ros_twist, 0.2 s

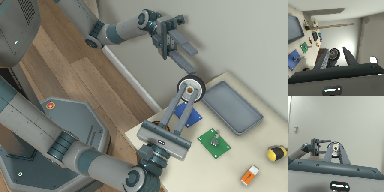R 638 -145 1003, 32 89 32, 95 -32 -4, 23. L 637 -29 997, 59 -79 17, -8 14 99, 58. Camera 614 -619 1619, -12 58 -81, 98 18 -1

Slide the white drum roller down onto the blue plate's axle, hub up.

right_twist: {linear: {x: -0.008, y: -0.062, z: 0.034}, angular: {x: 0.38, y: -0.19, z: 0.20}}
right_gripper: {position: 0.000}
left_twist: {linear: {x: 0.003, y: -0.090, z: -0.047}, angular: {x: -0.48, y: 0.38, z: -0.14}}
left_gripper: {position: 0.058}
